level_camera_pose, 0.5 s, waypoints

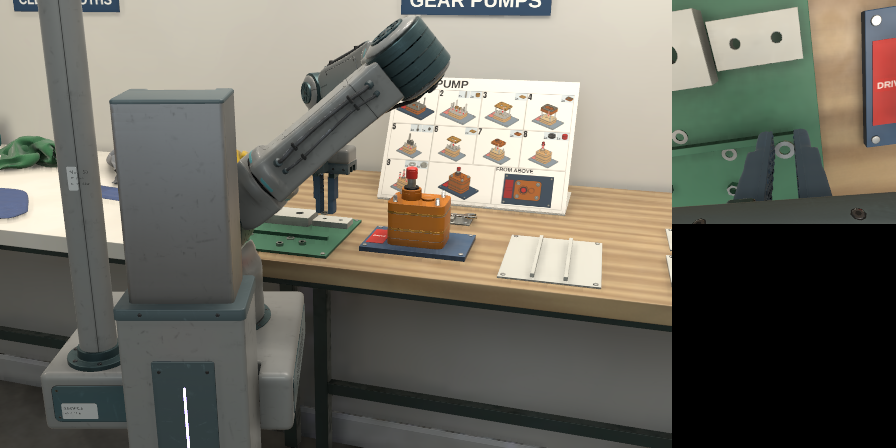R -23 430 1437, 0 100 0, 93 0 -37, 15. Camera 492, 0 31 95, 100 1 0
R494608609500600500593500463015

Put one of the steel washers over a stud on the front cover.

R518593601500600500568500427000
